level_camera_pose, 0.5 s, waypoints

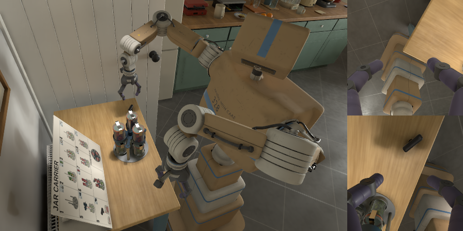R -158 806 950, 0 100 0, 81 0 59, 62, tips 0 -39 146, 0 39 147. L 63 669 349, 0 100 0, -80 0 60, 63, tips 0 40 146, 0 -40 147. Base. Camera 955, 7 70 71, 99 -10 0
R460701488500600500581500559062t500500500i500500500 L516667337500600500420500560063t500500500i500500500 B500500500

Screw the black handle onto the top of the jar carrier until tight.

R459718497500600499536500593062
